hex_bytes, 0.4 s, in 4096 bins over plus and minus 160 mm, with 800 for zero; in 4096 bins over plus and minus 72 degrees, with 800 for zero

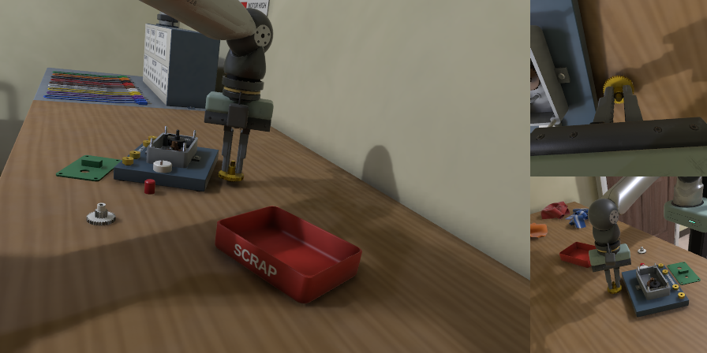R -26 221 701, 0 100 0, 100 0 -1, 13. Camera 256, 5 32 95, 99 -14 0

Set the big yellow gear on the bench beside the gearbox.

800803846800800800FFF
